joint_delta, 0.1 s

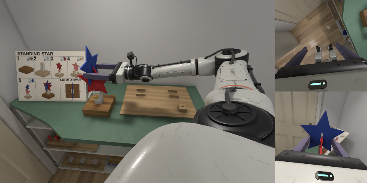R joints 68 95 -86 104 49 21 -145, 569 -426 238, 92 38 -1, 38 -92 2, 88. L joints 120 12 -88 77 117 -104 68, 440 25 302, 0 0 -100, 0 -100 0, 128. Torso joints 343. Base. Head -60 35. Camera 114 -76 489, 41 -71 -57, -86 -50 0

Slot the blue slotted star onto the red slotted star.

R491490478488535524455490 E501500
